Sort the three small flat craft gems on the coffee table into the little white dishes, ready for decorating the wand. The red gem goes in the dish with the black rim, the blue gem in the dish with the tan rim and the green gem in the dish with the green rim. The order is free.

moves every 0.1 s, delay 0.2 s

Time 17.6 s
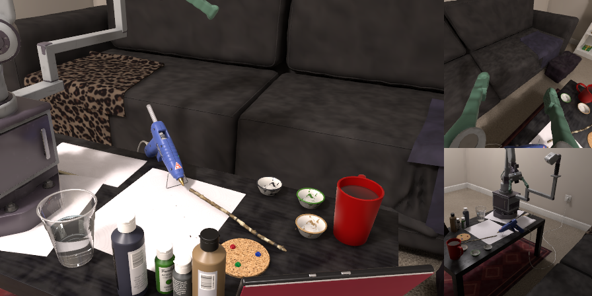C527 R496529481575548545535529411100

hold
R501506494501503503500
R503516483502507508500
R506527471503514513500
R509535461505520518487
R509538456508524520500
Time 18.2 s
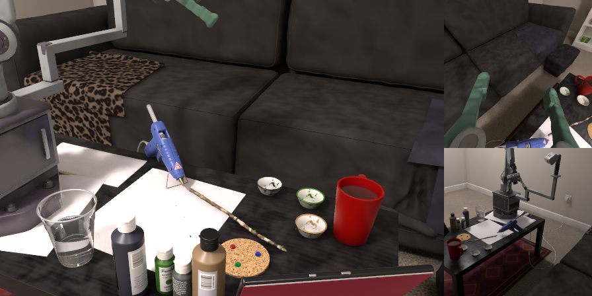C527 R497533476575553540526533409100

R509536455509527520486
R509533456509528519500
R509530457510528518488
R508530457510529517500
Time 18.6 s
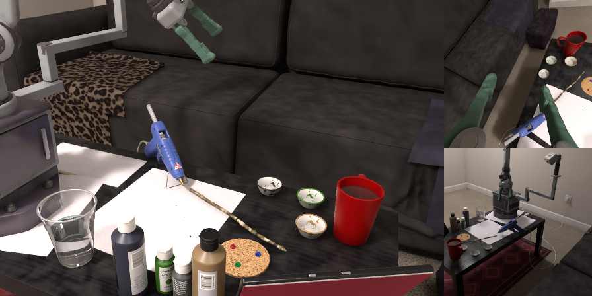C527 R501550457567571521480545413076

R508529458509529515489
R507528460509530514500
R507528461509531514488
R507529462509531513500
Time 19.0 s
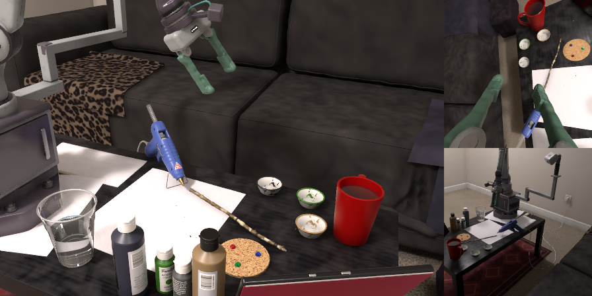C527 R504563440553584506435545439055

R507530464508530512488
R507531464508531512500
R507531465508531511488
R506534466507532510500
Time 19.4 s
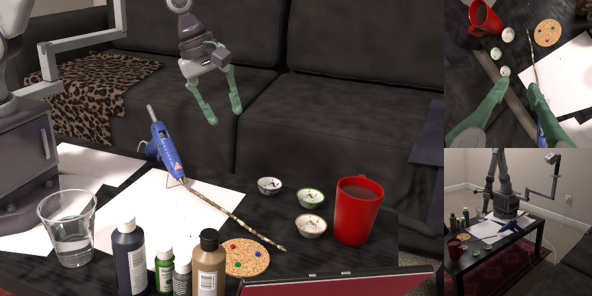C527 R507576423536593497408535482033

R506536466507532510497
R507539466507532510500
R507543466506532509500
R506548468505531508500
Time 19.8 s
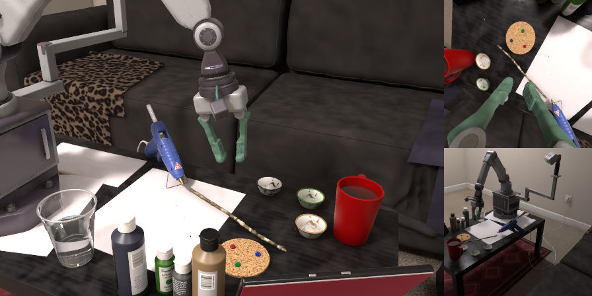C527 R511594406515599496409516538021

R506551471505529508500
R505546477504523506500
R503537484502516504500
R502523492501509502500
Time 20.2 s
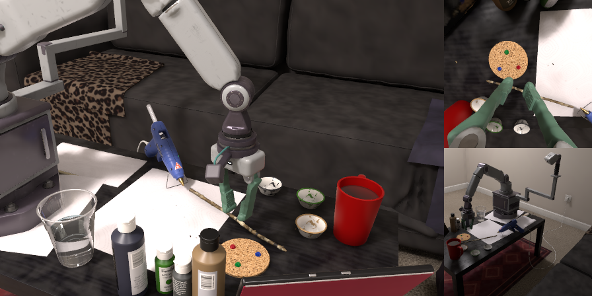C527 R513613394502600499429502571021

R501509497500504500500
hold
hold
hold
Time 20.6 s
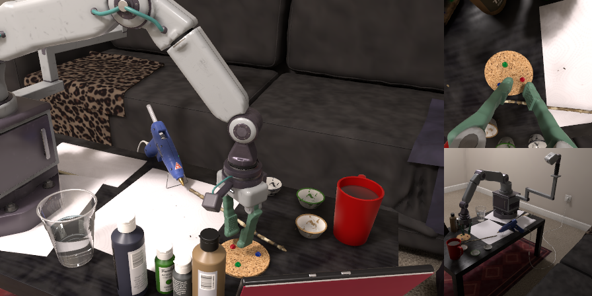C527 R513621391500600500439500579021

R499502500500499500496
R495510501
R491517502
R493514502
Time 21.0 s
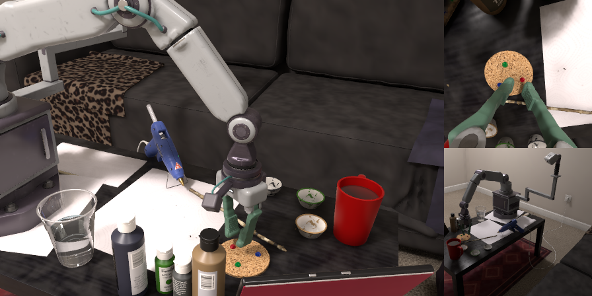C527 R513622391500600500438500578017

R497507501
R496503504
R493501508
R493501509
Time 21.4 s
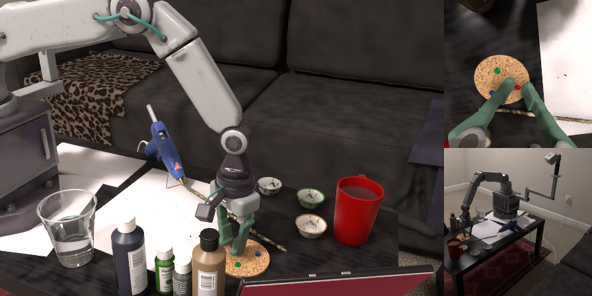C527 R511627392500600500438500578017

R494501508
R496501506
R497501504
hold
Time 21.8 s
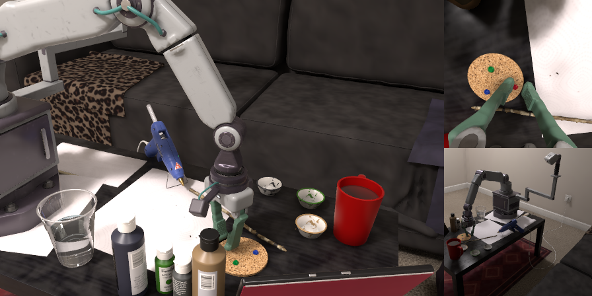C527 R508627395500600500438500578017

R499501501499501500500
R500501499494501496500
R501500497489500492500
R501499497489500492500
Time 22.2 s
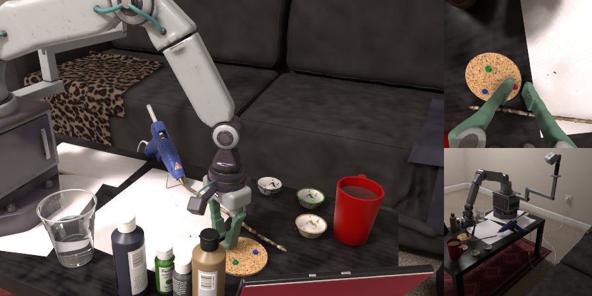C527 R508627396501600498439502579016

R502499499493500494500
R501499499495500496500
R500499500495500496500
R500500500495500496500
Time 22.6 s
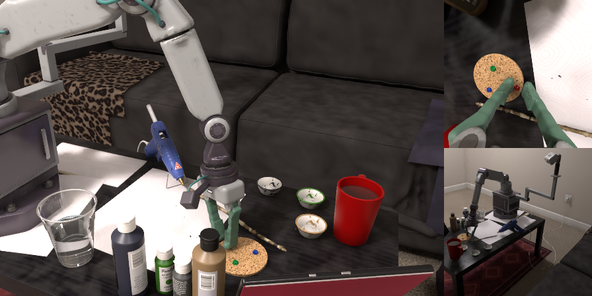C527 R508627395512598485439519577017

R501500500495500497500
R501500500497500498500
hold
hold
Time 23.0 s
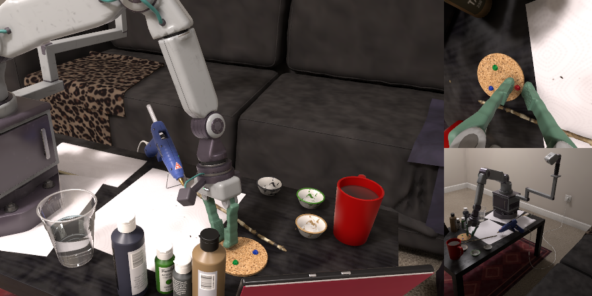C527 R508627395517596478440528575017

R500499499501501502500
R500498499504502503500
R500498500506501504500
R501497500506501504500
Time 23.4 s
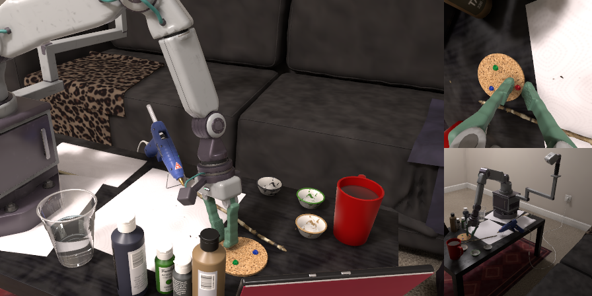C527 R508626395515597479441526576017

R501497501506501504500
R501497501508502506500
R502496501512503509500
R502497502512502507500
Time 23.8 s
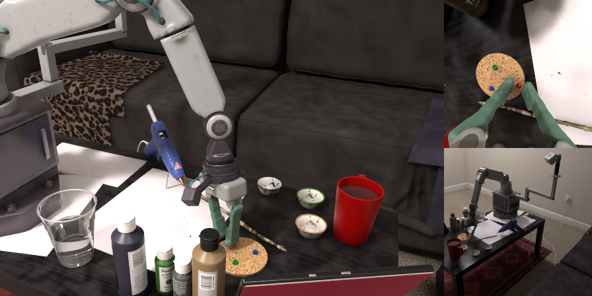C527 R509625395509599488441515579017

R501503502506500503500
R500507501
R500506500
R499504501
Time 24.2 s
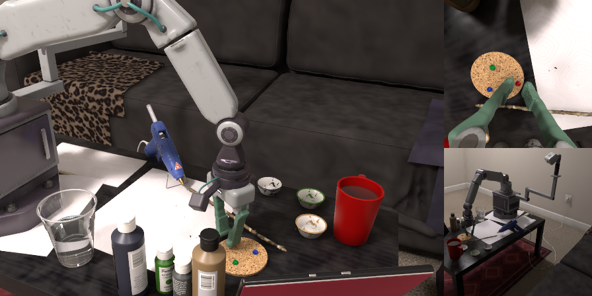C527 R509625396500600500442500582017

R496502504
R496500506
R497499505
R498500503
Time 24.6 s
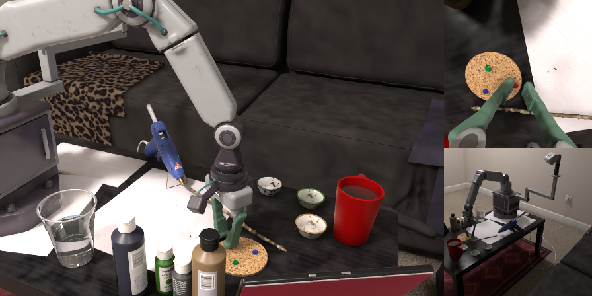C527 R508627397500600500442500582017

hold
R500500499497500498500
R501499497491501494500
R501498497488500492500
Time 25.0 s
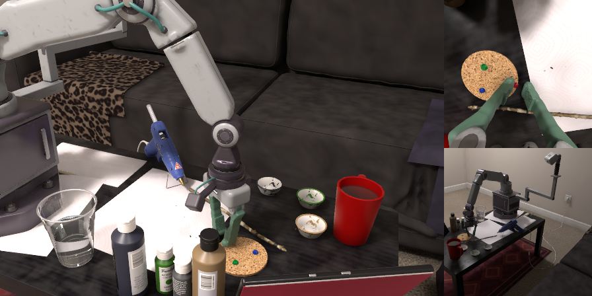C527 R507627398500600499442501582017

R501499499489500493500
R501500499491500494500
R501500499492500495500
R500500500494500496500
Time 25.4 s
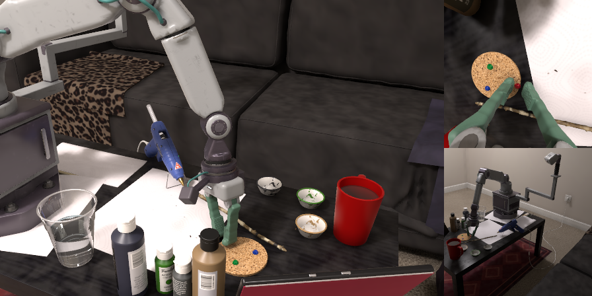C527 R508626397511598484443520580017

R500500500496500497500
hold
hold
R500500500
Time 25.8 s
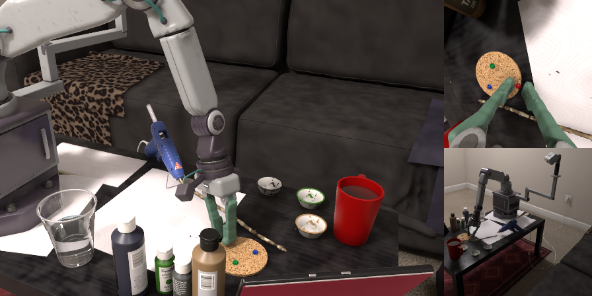C527 R508626397517596476444529578017

R500500500500499500500
R500500500500493500500
R500500500500487500496
R500502500500490500500
R500504499500496500500
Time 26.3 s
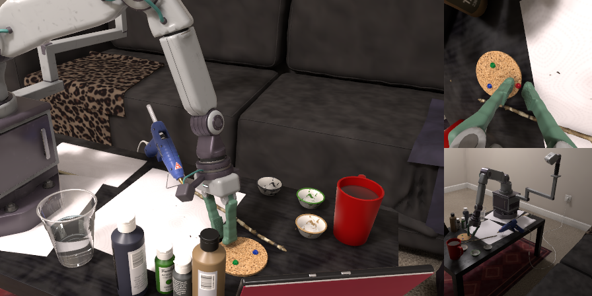C527 R508626397518596477441529576017

R500504500
R500503500
hold
hold
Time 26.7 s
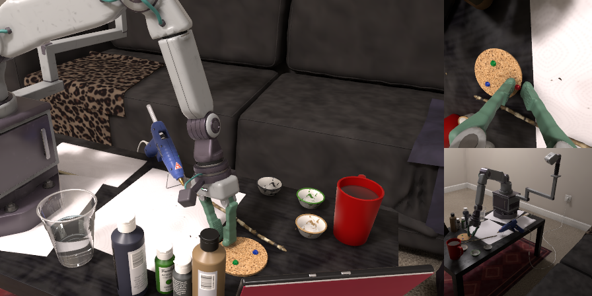C527 R508627397520596479434529570012

R500502500500500500496
hold
hold
hold
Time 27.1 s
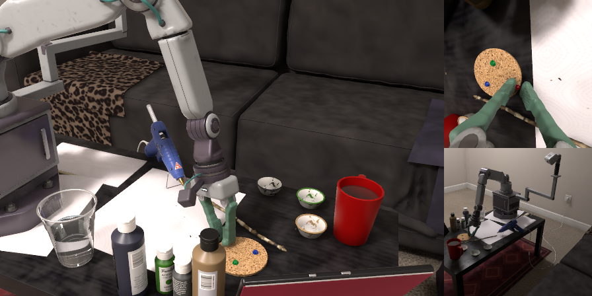C527 R508627397520596479434529570008

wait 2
R500500500
R500498501
R500493501
R501487502500499500500
R505483509497491500500
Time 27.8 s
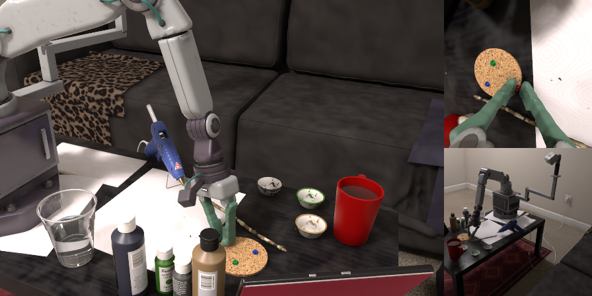C527 R508627397520596479434529570008

R510482517493482501500
R514485522490476502500
R516489525489473503500
R516491525488472504500
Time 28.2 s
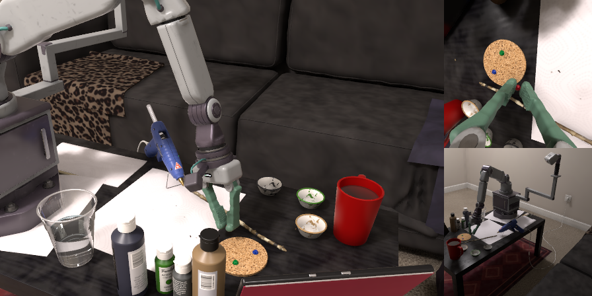C527 R510620401522595477425532558008

R516493525487473505500
R516496524487473505500
R515497524487473505500
R515498524487473505500
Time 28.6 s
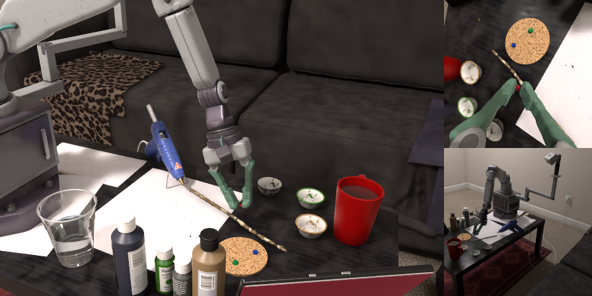C527 R517616412528591470407534517008

R516499525486473505500
R516499526485473505500
R517500527485474505500
R519502528485474505500
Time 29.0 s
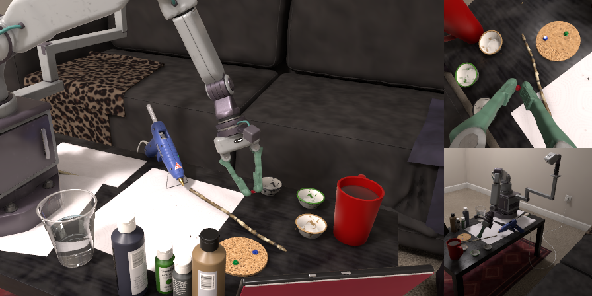C527 R524615423534587464407525472008

R519505530484475504500
R517506528487479502500
R514507522491485501500
R508505513495492501500
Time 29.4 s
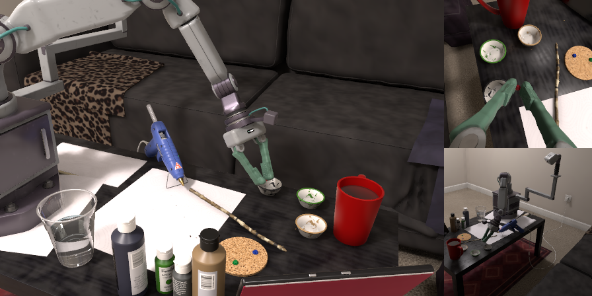C527 R532616435543580459425507434008

R503502505498497500500
hold
hold
R503508499
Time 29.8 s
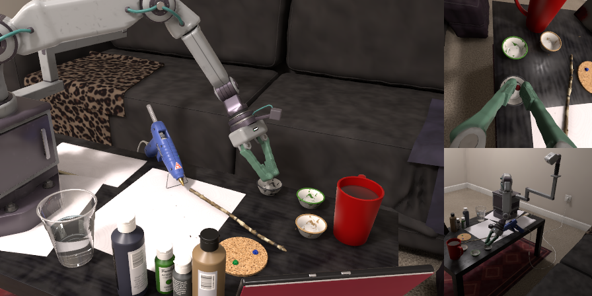C527 R535618442548577458435499424008

R505517499
R503517499
R501511500
R500506500
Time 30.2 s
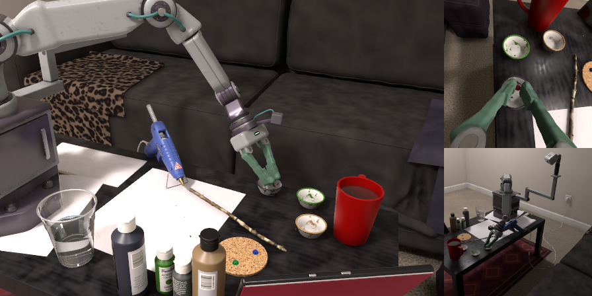C527 R536622442548577459435500424008

R500502500500500500504
hold
R500500500
hold
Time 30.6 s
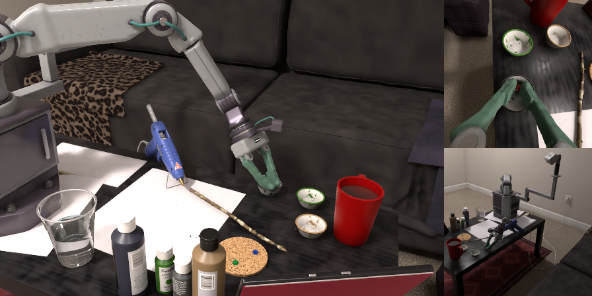C527 R537625441548577458435500424012

hold
R500491500
R499482498501501500500
R496482484502507502500
R492487468503514504503
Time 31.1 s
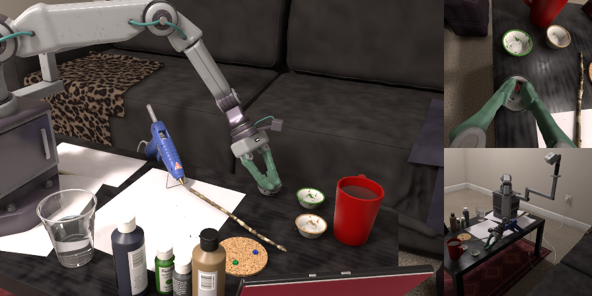C527 R537624441548577458435500424012

R489492458506521506500
R487495453510525508503
R487498454513526509500
R488500457515526508503
